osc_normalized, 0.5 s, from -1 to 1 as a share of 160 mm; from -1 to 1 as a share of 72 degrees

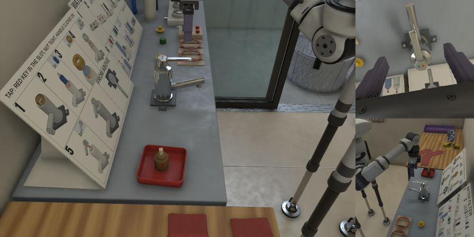R 628 143 236, 0 0 -100, -35 94 0, 80. Camera 383 856 575, 27 -70 -66, -93 -36 1

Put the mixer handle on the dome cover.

done
